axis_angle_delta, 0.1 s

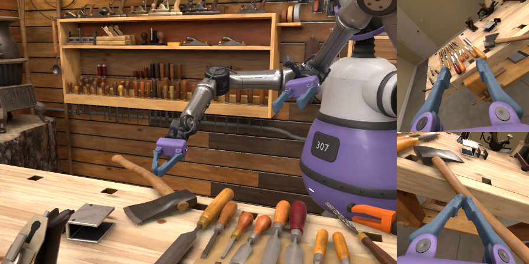R 692 -54 20, 62 68 -39, 74 -67 0, 0. L 388 109 211, 79 52 -31, 46 -85 -25, 54. Camera 970 898 373, -38 -90 -24, -92 39 0

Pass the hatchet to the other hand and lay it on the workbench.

right position: 1.3 -0.2 0.0; rotation: 0.42 -0.41 -0.81 9.2; gripper: 0.0
left position: 0.0 0.0 0.0; gripper: 5.5
